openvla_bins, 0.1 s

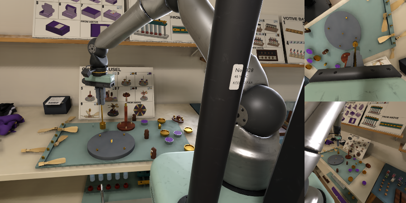R -218 1 822, -4 93 37, -98 -12 19, 5. Camera 1295, 4 -93 -36

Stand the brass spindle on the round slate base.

139 134 116 130 99 117 0
